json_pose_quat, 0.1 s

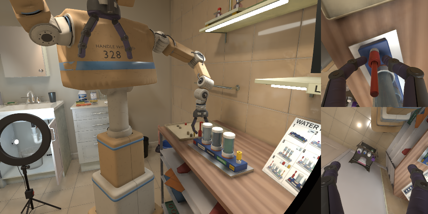R 294 -185 1331, 0 0 -100, 0 100 0, 126, tips 0 -74 146, 0 74 147. L 208 444 895, 0 0 -100, 64 77 0, 27, tips 0 22 146, 0 -22 146. Base. Camera 765 -442 1286, -70 68 -22, 70 71 -2
{"right": {"position": [0.294, -0.185, 1.331], "rotation": [0.001, 0.000, -1.000, 0.001], "gripper": 0.126, "thumb": [0.000, -0.074, 0.146], "index": [0.000, 0.074, 0.147]}, "left": {"position": [0.208, 0.444, 0.895], "rotation": [0.001, 0.343, 0.939, 0.000], "gripper": 0.027, "thumb": [0.000, 0.022, 0.146], "index": [0.000, -0.022, 0.146]}, "base": [0.000, 0.000, 0.000]}

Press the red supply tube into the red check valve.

{"right": {"position": [0.293, -0.187, 1.331], "rotation": [0.001, -0.001, -1.000, 0.000]}, "left": {"position": [0.208, 0.444, 0.921], "rotation": [0.000, 0.343, 0.939, -0.001], "gripper": 0.022, "thumb": [0.000, 0.021, 0.146], "index": [0.000, -0.017, 0.145]}}
